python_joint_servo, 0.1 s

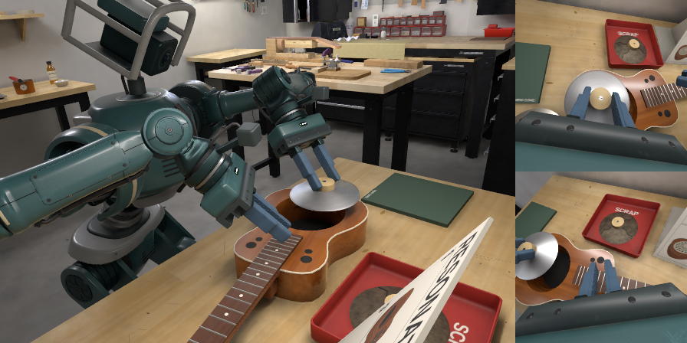R joints -24 99 48 130 -92 66 36, 435 -291 115, 66 18 -73, 25 -97 -1, 14. L joints 99 10 -77 100 -113 79 57, 471 -111 112, 54 -38 -75, -58 -82 0, 37. Torso joints 249. Base. Camera 561 -737 410, -30 87 -40, 95 30 -7
right.servo_j([-0.422, 1.724, 0.838, 2.274, -1.610, 1.145, 0.635])
right.gripper.move(0.014)
left.servo_j([1.736, 0.167, -1.346, 1.747, -1.970, 1.382, 0.999])
left.gripper.move(0.037)
torso.move(0.249)
base.move(0.000, 0.000, 0.000)

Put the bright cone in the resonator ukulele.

right.servo_j([-0.399, 1.720, 0.834, 2.324, -1.598, 1.214, 0.656])
left.servo_j([1.732, 0.113, -1.361, 1.768, -1.996, 1.394, 1.063])
left.gripper.move(0.032)
